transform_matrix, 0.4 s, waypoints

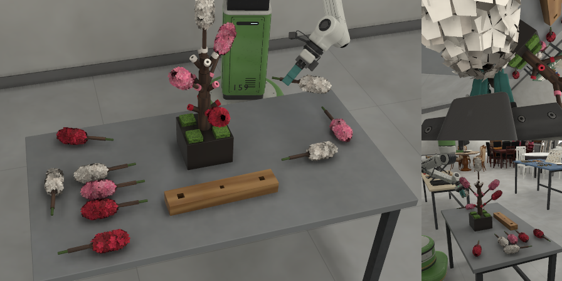R 438 108 904, 30 -62 -73, 84 -20 51, 12. Base. Camera 2104 -192 2005, -77 2 -63, 1 100 1
matrix: 0.456 0.839 0.298 0.438 0.763 -0.196 -0.615 0.108 -0.458 0.507 -0.730 0.904; gripper: 0.012
base: 0.000 0.000 0.000

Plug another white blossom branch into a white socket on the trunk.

matrix: 0.792 0.524 0.314 0.486 0.557 -0.408 -0.724 0.120 -0.251 0.748 -0.614 1.022; gripper: 0.007
